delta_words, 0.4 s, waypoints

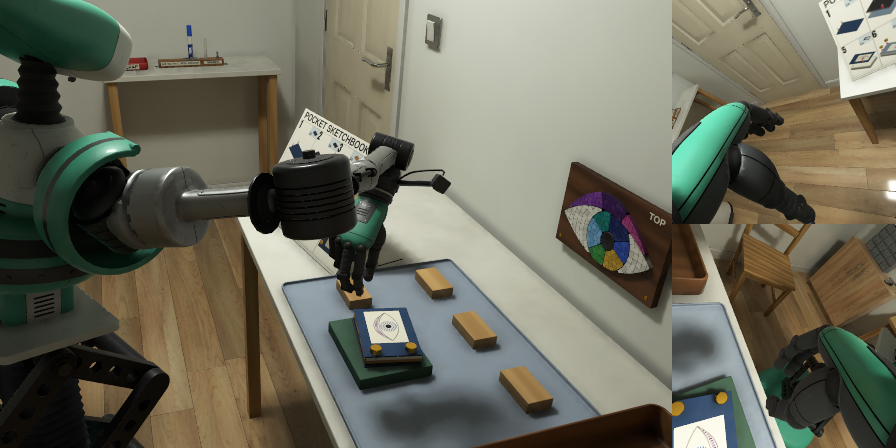R 63 570 918, 0 100 1, -52 0 -86, 31, tips 15 24 124, 24 70 125, 6 70 125, -10 40 66, -21 39 60. L -550 384 1505, 0 100 0, -69 0 -72, 96, tips 15 12 123, 21 -106 124, 4 -106 125, -13 -107 122, -28 -104 102. Base. Camera 771, 2 45 89, 100 -3 0

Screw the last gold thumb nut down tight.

R away 2 tipaway 0 open 1t500499500i500501500m500501500r500500500l500500500 L right 0 B500500500
